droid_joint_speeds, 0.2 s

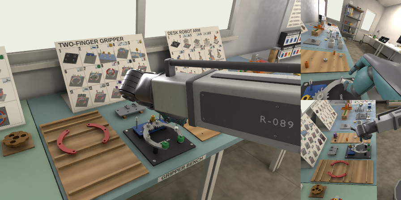R joints -16 77 84 -46 -98 144, 589 -6 92, 27 -30 -92, -48 -87 15, 8, tips 15 28 122, 15 64 123, 6 36 87, -8 32 78, -18 32 70. Torso joints 637. Base. Camera 83 401 510, 75 -45 -48, -49 -87 5

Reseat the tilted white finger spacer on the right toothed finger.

[0.03, -0.08, 0.054, -0.07, -0.09, 0.31, 0.93, -0.002, -0.018, 0.009, -0.005, 0.037, 0.004, 0.000, 0.002, 0.011, 0.000, -0.002, 0.008, -0.003, 0.002, 0.005, 0.000, 0.000, 0.000, 0.00]
